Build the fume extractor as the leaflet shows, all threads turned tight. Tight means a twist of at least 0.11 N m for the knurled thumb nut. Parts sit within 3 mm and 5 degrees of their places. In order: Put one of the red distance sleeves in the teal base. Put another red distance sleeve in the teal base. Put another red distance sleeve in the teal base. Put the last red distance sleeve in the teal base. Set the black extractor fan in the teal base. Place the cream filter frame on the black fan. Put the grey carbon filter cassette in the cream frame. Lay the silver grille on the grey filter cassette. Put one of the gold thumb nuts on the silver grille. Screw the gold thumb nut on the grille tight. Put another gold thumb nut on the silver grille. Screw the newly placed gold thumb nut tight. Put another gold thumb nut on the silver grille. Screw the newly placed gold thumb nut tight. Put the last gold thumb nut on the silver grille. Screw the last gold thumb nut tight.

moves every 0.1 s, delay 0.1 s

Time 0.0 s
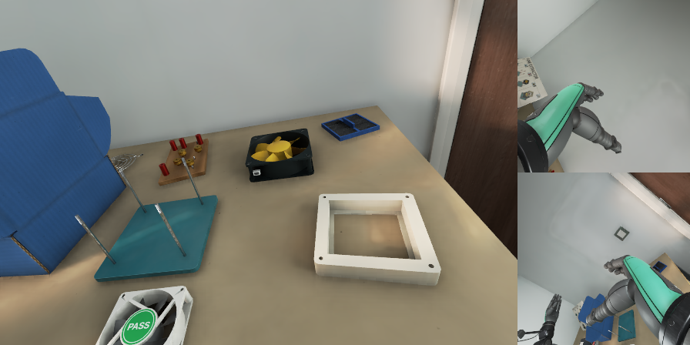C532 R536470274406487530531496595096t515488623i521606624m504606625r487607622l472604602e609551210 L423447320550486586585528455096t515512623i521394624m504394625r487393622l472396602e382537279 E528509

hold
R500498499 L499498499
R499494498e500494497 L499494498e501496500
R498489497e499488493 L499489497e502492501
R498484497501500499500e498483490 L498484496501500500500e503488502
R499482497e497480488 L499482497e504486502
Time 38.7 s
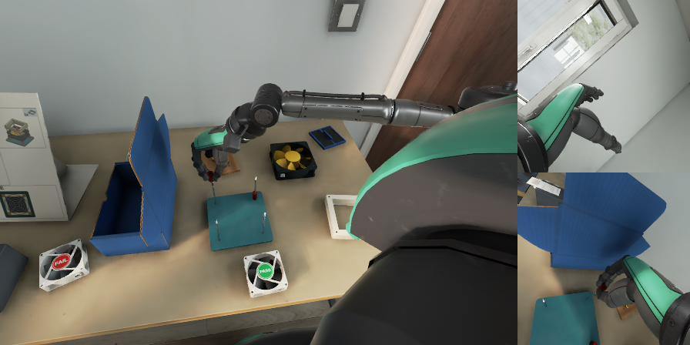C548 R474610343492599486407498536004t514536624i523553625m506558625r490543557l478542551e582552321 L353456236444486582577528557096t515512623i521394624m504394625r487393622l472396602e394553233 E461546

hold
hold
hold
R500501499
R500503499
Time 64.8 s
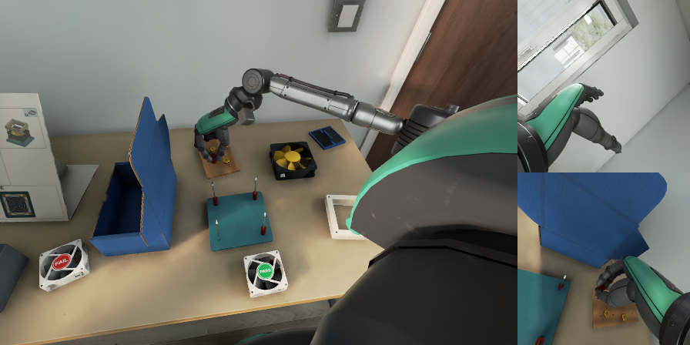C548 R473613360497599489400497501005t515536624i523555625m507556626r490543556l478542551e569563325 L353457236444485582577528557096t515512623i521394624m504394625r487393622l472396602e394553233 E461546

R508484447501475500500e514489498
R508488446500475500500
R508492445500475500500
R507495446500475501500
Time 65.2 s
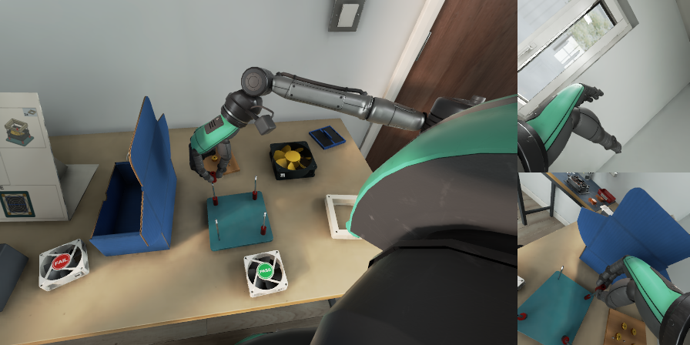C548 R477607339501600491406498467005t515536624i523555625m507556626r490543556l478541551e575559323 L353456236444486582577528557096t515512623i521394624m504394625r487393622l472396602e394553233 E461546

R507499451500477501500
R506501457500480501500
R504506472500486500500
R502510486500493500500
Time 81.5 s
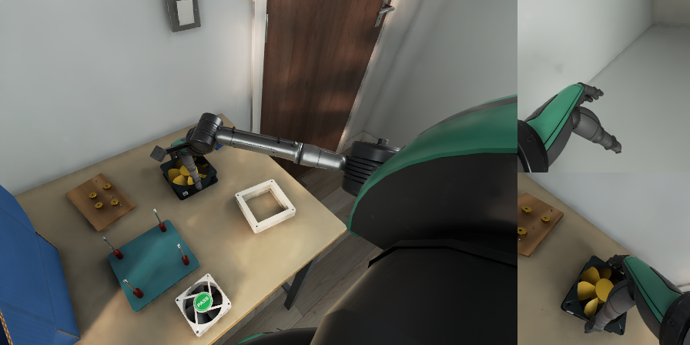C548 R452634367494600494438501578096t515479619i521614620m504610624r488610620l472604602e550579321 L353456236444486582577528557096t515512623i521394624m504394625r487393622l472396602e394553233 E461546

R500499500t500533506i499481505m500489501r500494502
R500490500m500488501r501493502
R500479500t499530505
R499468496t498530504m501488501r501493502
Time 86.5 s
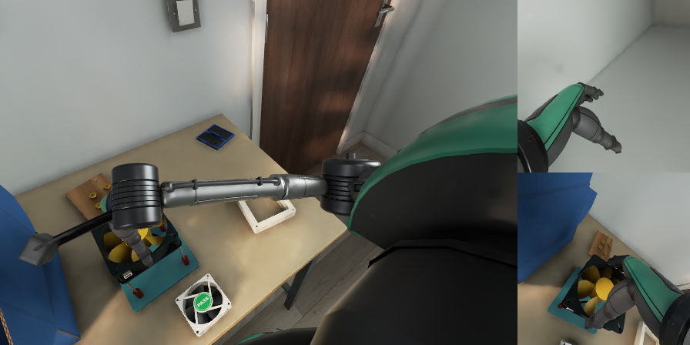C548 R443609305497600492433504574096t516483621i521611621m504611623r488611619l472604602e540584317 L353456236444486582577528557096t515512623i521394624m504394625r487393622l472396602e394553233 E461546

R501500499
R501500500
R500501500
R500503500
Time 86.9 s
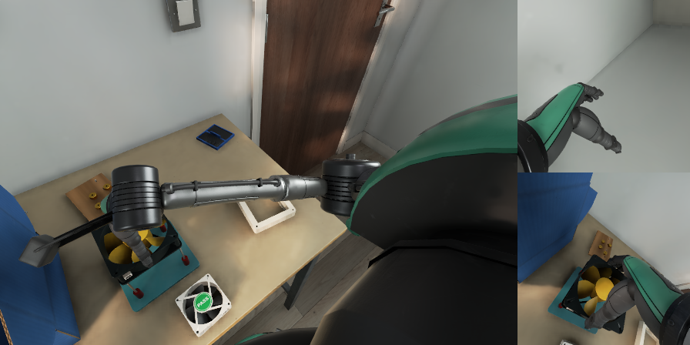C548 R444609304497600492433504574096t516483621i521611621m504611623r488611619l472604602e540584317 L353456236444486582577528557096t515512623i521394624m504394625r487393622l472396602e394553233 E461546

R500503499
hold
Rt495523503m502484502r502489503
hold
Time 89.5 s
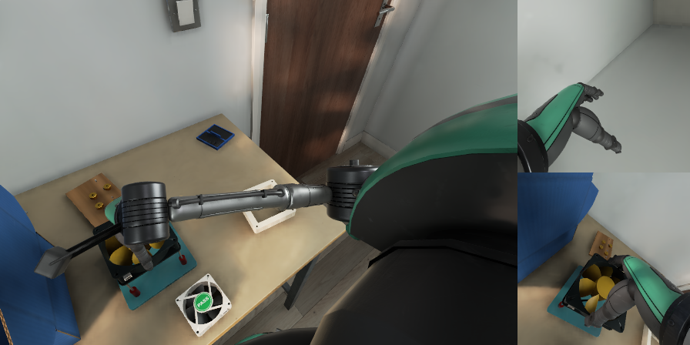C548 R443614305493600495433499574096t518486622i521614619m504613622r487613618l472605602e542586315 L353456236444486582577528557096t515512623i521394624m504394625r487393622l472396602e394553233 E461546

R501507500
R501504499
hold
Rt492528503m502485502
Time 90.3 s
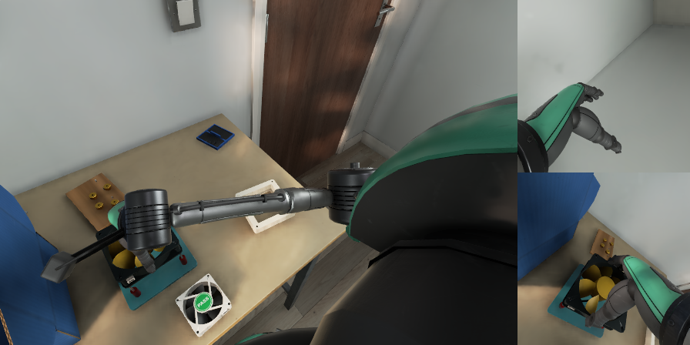C548 R443617304493600495433499575096t516486621i522614620m504613622r488613618l473605602e543587314 L353457236444486582577528557096t515512623i521394624m504394625r487393622l472396602e394553233 E461546

R501510500
R501510500
R501510500
R501510499e503499500
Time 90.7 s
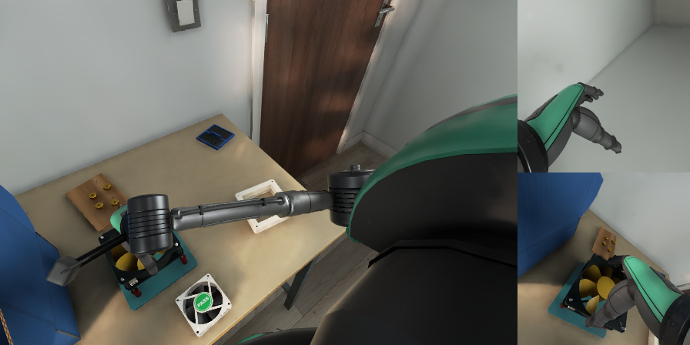C548 R443621304494600495433500574096t515485621i522614620m505613622r488613618l473605602e544587314 L353457236444486582577528557096t515512623i521394624m504394625r487393622l472396602e394553233 E461546

R501510499
R501509500
R501506500
Rt495528503m501486502r500492503l499500500
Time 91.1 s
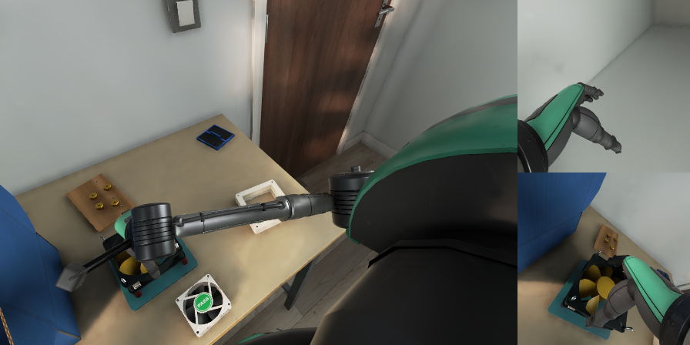C548 R443625304494600495433500574096t515485621i522614620m505613622r488613618l473605602e544588313 L353457236444486582577528557096t515512623i521394624m504394625r487393622l472396602e394553233 E461546

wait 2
R501500500t497515503i499487505m501492502r501495502
Rt500501500i500499500m500499500r500499500l500501500
Rt500499499i500501499m500501499r500501499l500501499
Rt499499499i500501499m500501499r500501499l500501499
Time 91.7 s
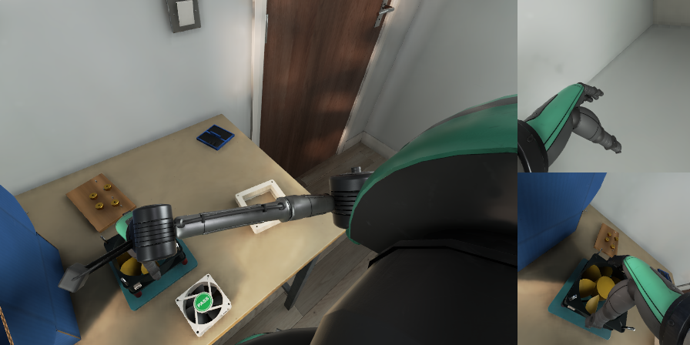C548 R443626305494600495433500574096t517484621i522615619m505614622r488614618l473606601e544588313 L353457236444486582577528557096t515512623i521394624m504394625r487393622l472396602e394554233 E461546

Rt499498499i500501499m500502499r500502498l500503498
Rt499498498i500502498m500502498r500503498l500503498
Rt499493496i500506495m500506495r500506495l500510492
Rt501492496i499505496m500504496r500504497
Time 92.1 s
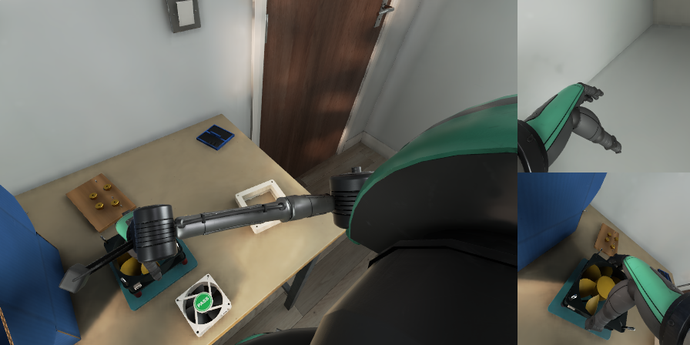C548 R443626305494600495433500574096t516482619i522617617m505616620r488617615l473609599e545588313 L353457236444486582577528557096t515512623i521394624m504394625r487393622l472396602e394554233 E461546

Rt498494497i499502499l499506495
Rt499497498i499498501
Ri500498502
hold
hold
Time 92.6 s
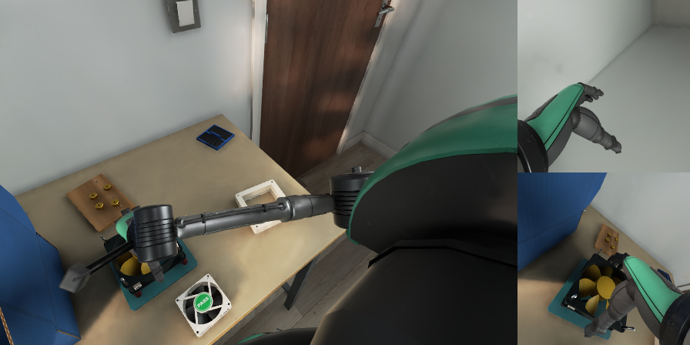C548 R443626305494600495433500574096t515474615i521620615m504620617r488621613l472617592e545588313 L353457236444486582577528557096t515512623i521394624m504394625r487393622l472396602e394554233 E461546

hold
R500494500
R500484499
R500474499
R500468500
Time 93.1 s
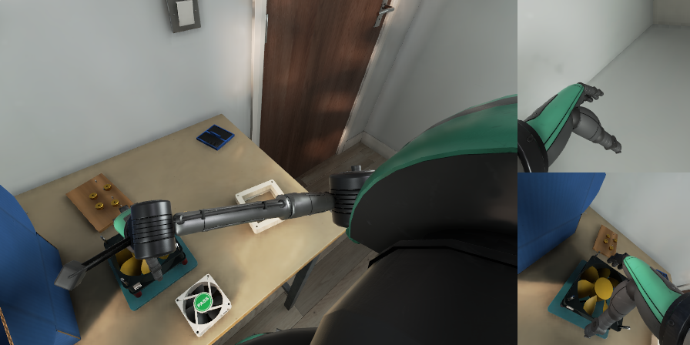C548 R443622304494600495433500574096t515474615i521620616m504620617r488621613l472617592e544587314 L353457236444486582577528557096t515512623i521394624m504394625r487393622l472396602e394554233 E461546

R500467500
R500470500
R500479499e493494506
R500489500
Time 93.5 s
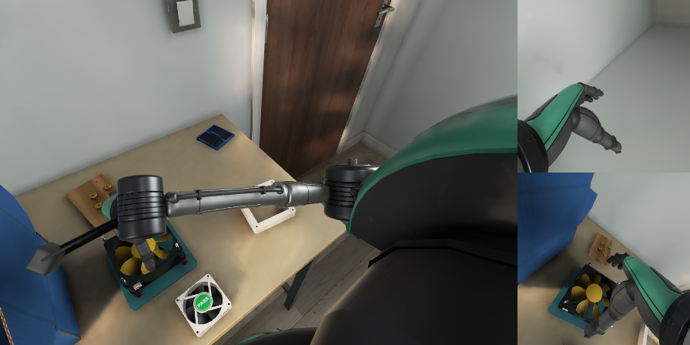C548 R443609304494600495433499574096t515474615i521620616m504620617r488621613l472617592e541586316 L353457236444485582577528557096t515512623i521394624m504394625r487393622l472396602e394554233 E461546

hold
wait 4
Rt500501501i500498501r500499501
R500500500t501505504i501494504m500496503r499484504l500494505
Rt501509506i502490507m501492506r500441496l502464514
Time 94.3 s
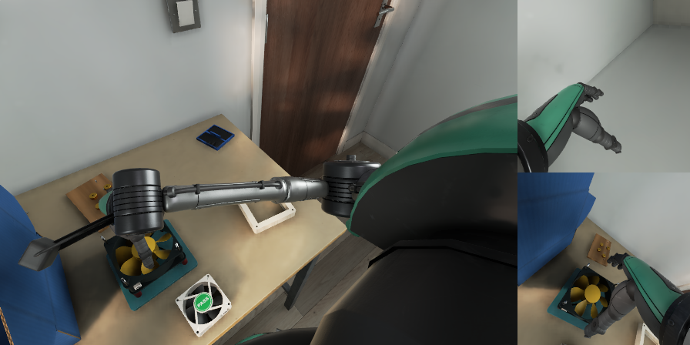C548 R443608304494600495433500574096t515474615i521618617m504620617r488620613l472617593e540584317 L353457236444486582577528557096t515512623i521394624m504394625r487393622l472396602e394554233 E461546

Rt502511506i502487507m502488507r502426470l506432499
Rt500509504i501491504m502490505r503445454l507433466
Rm501494503r502479464l504463457
Rr501496481l501492471
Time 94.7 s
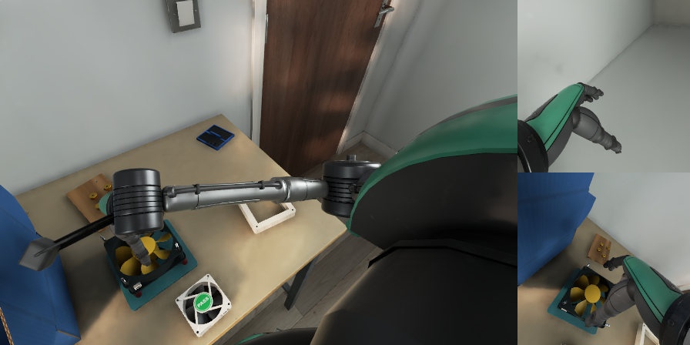C548 R443608304494600495433500574096t516486622i523606624m506607624r490541579l478540579e540584317 L353457236444486582577528557096t515512623i521394624m504394625r487393622l472396602e394554233 E461546

Rl501500492
Rr500500495l501500495
Rr500500498l501500498
Rl500500498
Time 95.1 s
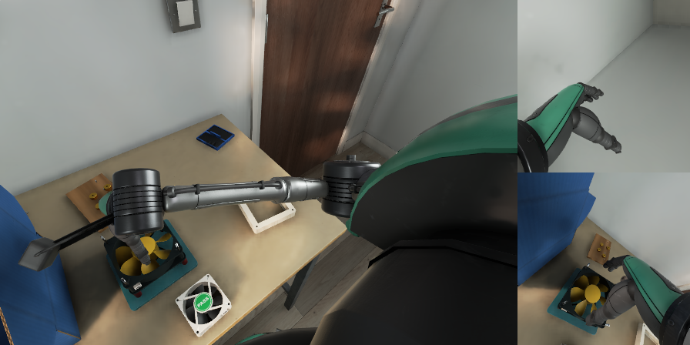C548 R443608304494600495433500574096t516488623i523605624m507606625r490540567l479539561e540584317 L353457236444486582577528557096t515512623i521394624m504394625r487393622l472396602e394554233 E461546

R503501502t499510502i500491502m500496500l500500499
R511503509499501501500t499516502i500486502m500491500
R520507518498502502500t500517501i500485501m500488500
R531511528498504503500t500512500i500489500m500488500
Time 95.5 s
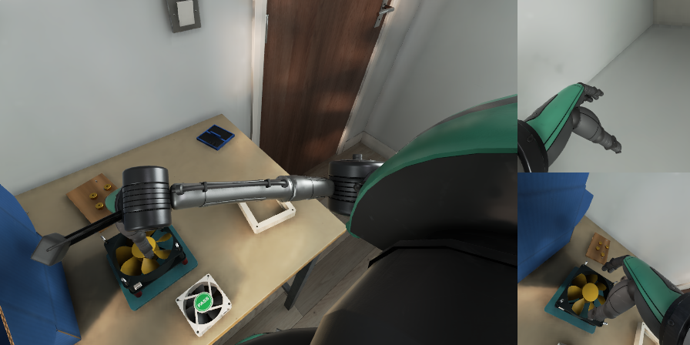C548 R446609307493600494433500575082t515500625i523594626m506600625r490540566l479539560e543584317 L353457236444486582577527557096t515512623i521394624m504394625r487393622l472396602e395554233 E461546

R539513534497504504500t500511500i500490500m500488500
R542514537497504505500t500513500i500489500m500488500
R543514537497505505500t500514500i500490500m500488500e558466500
R542514537497505504500t500511500i500489500m500488500
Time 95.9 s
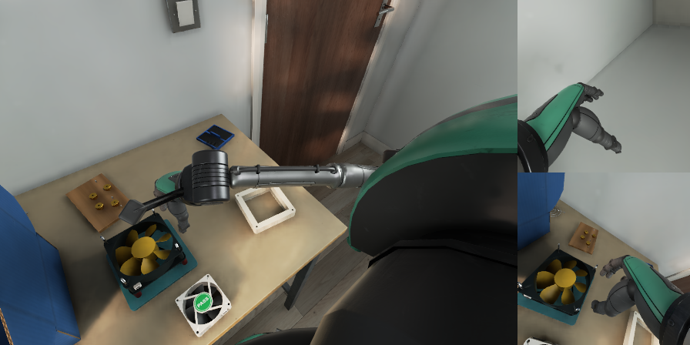C548 R461614320486599491438499578051t515515624i523580626m506584625r490540566l479539560e564578317 L353457236445485582577528557096t515512623i521394624m504394625r487393622l472396602e394554233 E461546

R542514537497505504500t500508500i500494500m500488500
R542514538496505504500t500502500i500494500m500495500
R543514537496504504500t500502500i500496500m500495500
R543514538497505505500t500504499i500495499m500497499r500500499
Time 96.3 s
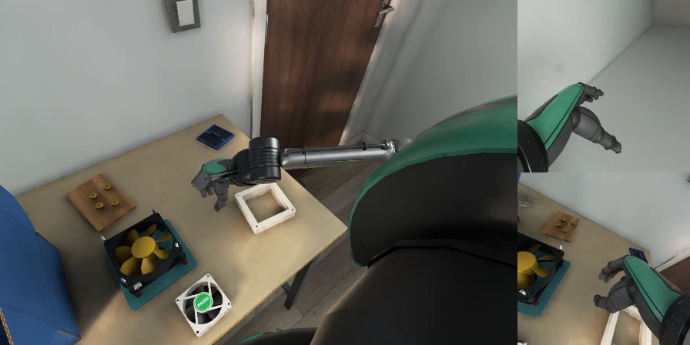C548 R478620336480597487444500583032t515524625i523571626m506572625r490540566l479539560e584561316 L353457236444485582577528557096t515512623i521394624m504394625r487393622l472396602e394553233 E461546

R542514537497505505500t500499500i500498500m500499500
R540513535497504504500t500499500i500501500m500499500
R536512532497504504500t500499500i500501500m500499500
R528509525498503503500
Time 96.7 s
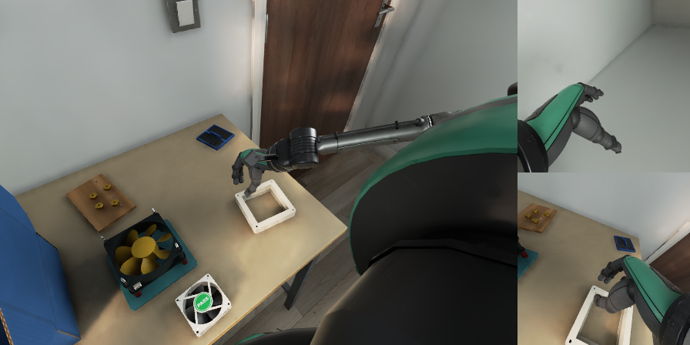C548 R494626350473595484449500586029t515525624i523568626m506570625r490540566l479539560e592543315 L353457236444485582577528557096t515512623i521394624m504394625r487393622l472396602e394553233 E461546

R520506516499502502500m500499500
R510503508
hold
hold
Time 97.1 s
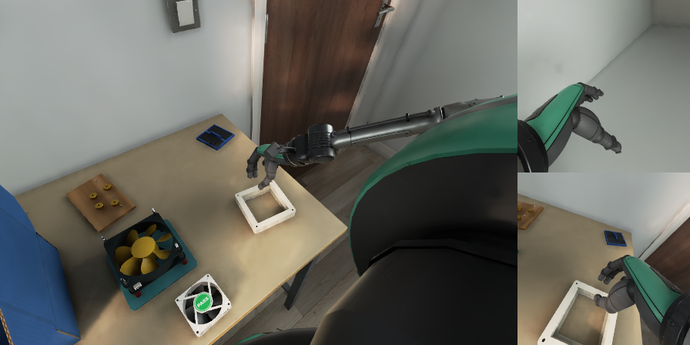C548 R501628356470594483451500587028t515525624i523568625m506568625r490540566l479539560e594538314 L353457236444486582577528557096t515512623i521394624m504394625r487393622l472396602e394553233 E461546

hold
hold
R498509499499501500500
R497517498
R498521498
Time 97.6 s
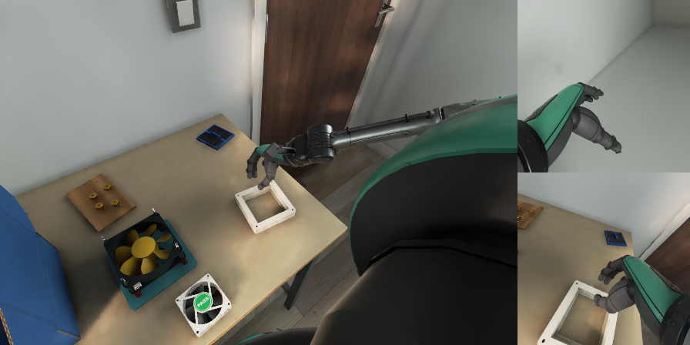C548 R501629356470594483452500588028t515525624i523568625m506568625r490540566l479539560e593539314 L353457236444485582577528557096t515512623i521394624m504394625r487393622l472396602e394553233 E461546

R499518500
R500511500
R500504500
hold
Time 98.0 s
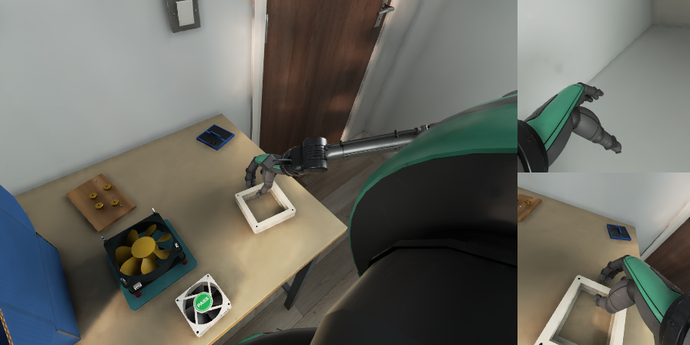C548 R500637356470594483452501588028t515525624i523568625m506568625r490540566l479539560e592546314 L353457236444486582577528557096t515512623i521394624m504394625r487393622l472396602e394553233 E461546

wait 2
R501500500500500499500t500504500i500495500m500495500
R501500501501500499500
Rt500504500i500495500m500495500
R500499500t500504500i500495500m500495500
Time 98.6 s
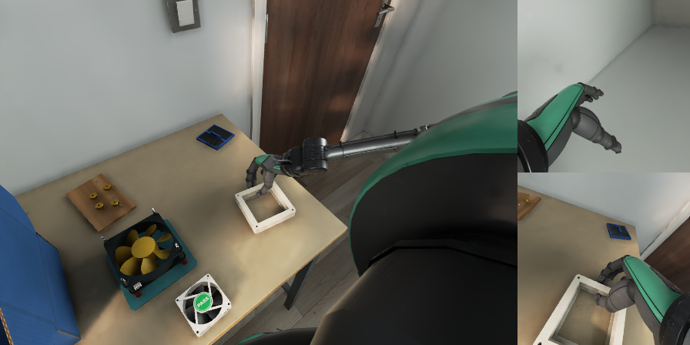C548 R501637356471594483452501588022t515528624i523565625m506565625r490540566l479539560e592546314 L353457236444486582577528557096t515512623i521394624m504394625r487393622l472396602e394553233 E461546

Ri500495500m500495500
Rt500503500i500495500m500495500
Rt500504500i500495500m500495500
Rt500499500i500494500m500499500
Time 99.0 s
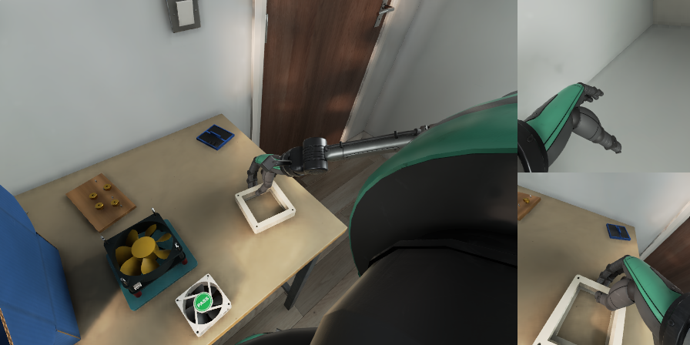C548 R501637356471594484452500588013t515531624i524559626m506559625r490540566l479539560e593546314 L353457236444486582577528557096t515512623i521394624m504394625r487393622l472396602e394553233 E461546

Rt500508498i499496498m500496498l500500499
Rt502518494i498493497m499492496r500500497l500500497
Rt503527490i498490495m499489494l501500497
Rt503525490r500500497
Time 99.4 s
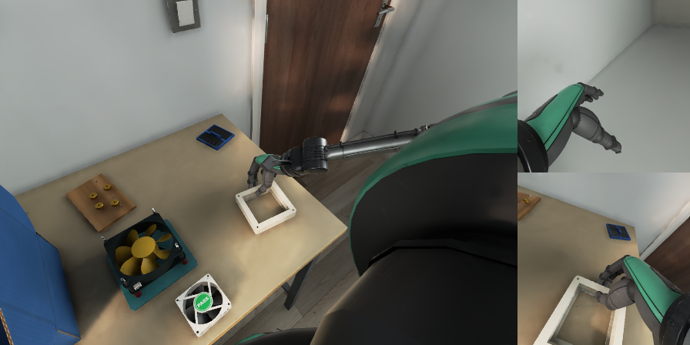C548 R501637356471594484452500588010t515532624i523557625m506557625r490540565l479539558e593546314 L353457236444486582577528557096t515512623i521394624m504394625r487393622l472396602e394553233 E461546

R500498500t503525490i498488495m499488494r500500497l501501497
R500489500
R499478499r500500497l500500498
R495471497r500501497l500500498
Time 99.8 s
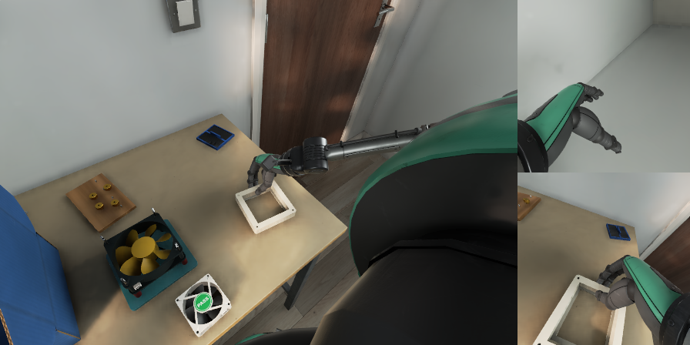C548 R501635356471594484452500588008t515533624i524557625m506557625r490540561l479540555e593545314 L353457236444486582577528557096t515512623i521394624m504394625r487393622l472396602e394553233 E461546

R488468493500499500500
R477468487499498500500
R468469481499497500500r500501498l500501499
R462470477500497500500
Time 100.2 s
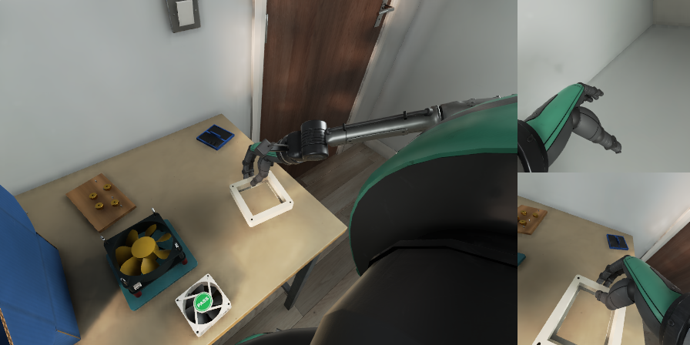C548 R496623353471594483451500587008t515533624i524557625m505557625r490541558l479540553e593539315 L353457236444485582577528557096t515512623i521394624m504394625r487393622l472396602e394553233 E461546

R460471476500496500500
R458475475500496500500r499501499l500501499e483534507
R456479474500496500500
R455485473500496500500
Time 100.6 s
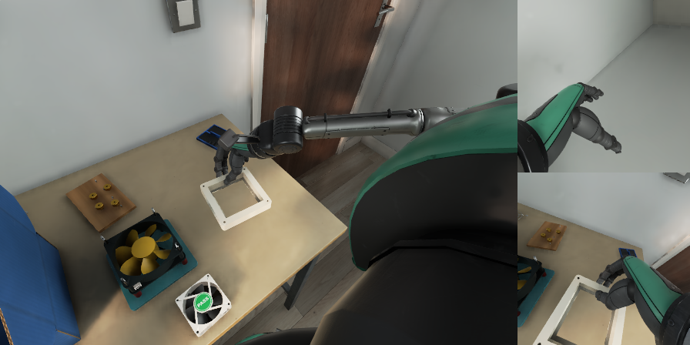C548 R480612344472594482447501584008t515533624i524557625m505557625r490541556l478541552e589549317 L353457236444486582577528557096t515512623i521394624m504394625r487393622l472396602e394554233 E461546

R454489473499496500500
R453492473500496500500
R453495472500496500500
R453497472500496500500
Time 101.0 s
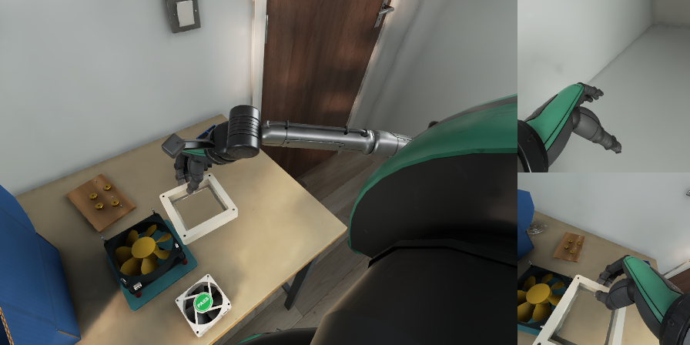C548 R461607333473594480442501581008t515533624i524557625m505557625r490542556l478542551e574568320 L353457236444486582577528557096t515512623i521394624m504394625r487393622l472396602e394554233 E461546

R454498472500496500500e450524503
R456498473500496500500
R461500477500496501500
R473505484
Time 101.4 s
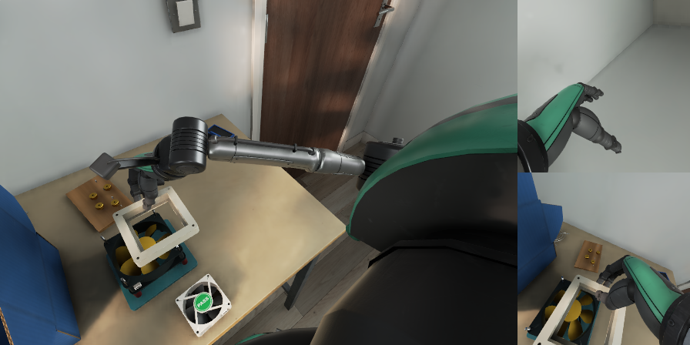C548 R442606321475594479437501578008t515533624i524557625m505557625r490542556l478542551e554578321 L353457236444486582577527557096t515512623i521394624m504394625r487393622l472396602e394553233 E461546

R486510491500499500500
R496508497
hold
R501500500
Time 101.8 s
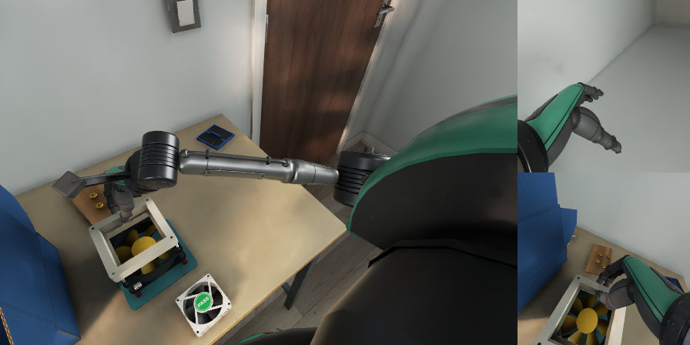C548 R434609317475594478435501576008t515533624i524557625m505557625r490542556l478542551e546582319 L353457236444486582577528557096t515512623i521394624m504394625r487393622l472396602e394553233 E461546

Rt502525490i497487495m500489495r500501500
hold
hold
hold
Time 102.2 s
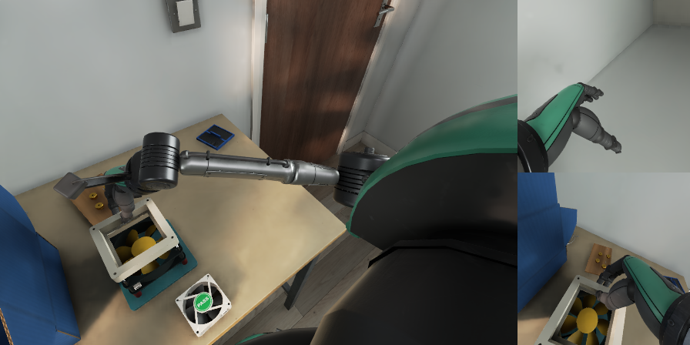C548 R434609317475594478435501576008t515533624i523557625m506557625r490542556l478542551e546582319 L353457236444486582577528557096t515512623i521394624m504394625r487393622l472396602e394553233 E461546

hold
hold
hold
R500500501
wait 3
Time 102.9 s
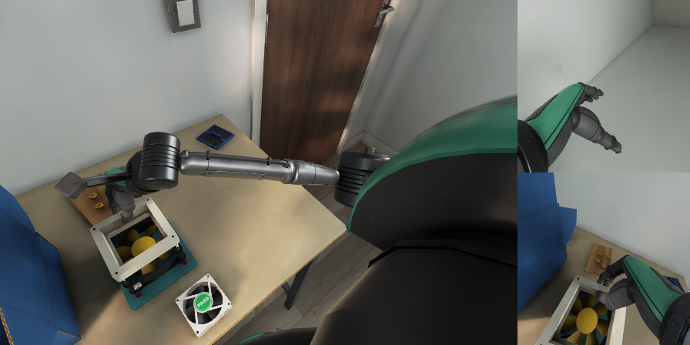C548 R434609317475594478435501576008t514533624i523557625m506557625r490543556l478542551e546582319 L353457236444486582577528557096t515512623i521394624m504394625r487393622l472396602e394553233 E461546

R500502500499500499500
R500504500498501498500
R500504500498500498500
R499503500
hold
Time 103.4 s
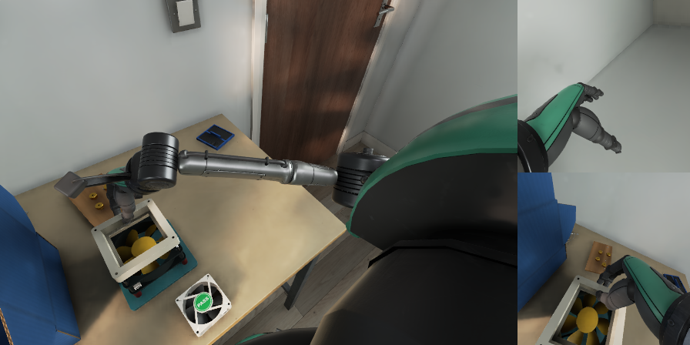C548 R434610317477594476436503576008t514533624i523557625m506557625r490543556l478542551e545582319 L353457236444486582577528557096t515512623i521394624m504394625r487393622l472396602e394553233 E461546

R500500499500501500500
R500500499
R501500499
R501501499
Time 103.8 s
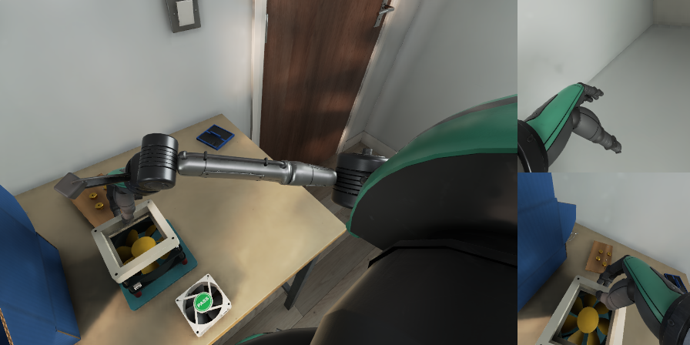C548 R434611317477594476436503577008t514533624i523557625m506557625r490543556l478542551e545582319 L353457236444486582577528557096t515512623i521394624m504394625r487393622l472396602e394553233 E461546

R502500500
R501500501
R501500502
R500501501
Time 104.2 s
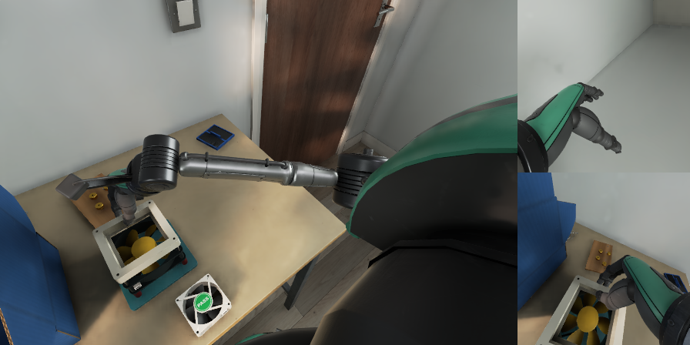C548 R435611317477594476436503577008t514533624i523557625m506557625r490543556l478542551e546582318 L353457236444486582577528557096t515512623i521394624m504394625r487393622l472396602e394553233 E461546

R499500500500499500500
R498500500500500500500
R499500500
R500500500
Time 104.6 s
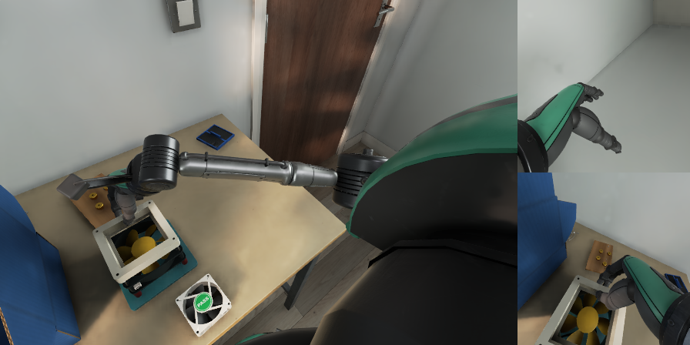C548 R434612317477594476436504576008t514533624i523556625m506557625r490543556l478542551e545582318 L353457236444486582577528557096t515512623i521394624m504394625r487393622l472396602e394553233 E461546

R501501500
hold
R500502500
R500503499
